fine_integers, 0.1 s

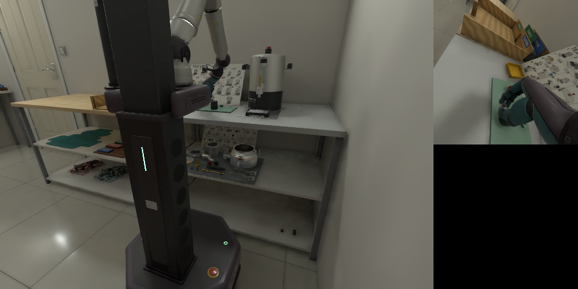R 499 72 858, 0 0 -100, 44 90 0, 7, tips 15 34 124, 24 56 126, 6 56 125, -10 41 57, -22 42 51. Base. Camera -598 -419 1044, 86 35 -37, 37 -93 -2
49929,7213,85806,7005,30594,29,671,1532,3402,12415,2362,5592,12583,588,5556,12513,-1031,4149,5684,-2179,4174,5115,0,0,0

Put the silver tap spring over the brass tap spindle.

48380,4277,87654,10303,29649,14,0,1587,4237,12199,2261,5135,12434,638,5103,12330,-1024,4243,5590,-2127,4135,5167,13,-9,-2
